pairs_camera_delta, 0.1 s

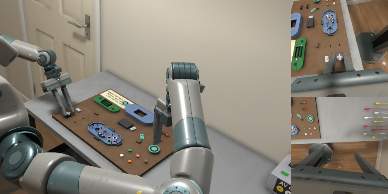R 76 166 992, -7 84 54, 58 47 -66, 128. L -354 66 1540, 33 93 16, -68 35 -64, 29. Base. Camera 945, 6 -84 -54

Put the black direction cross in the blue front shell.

R: position x=+0 y=+0 z=+0 | L: position x=+5 y=-16 z=-13 grip=-3 | base forward=+0 left=+0 turn_left=+0.0
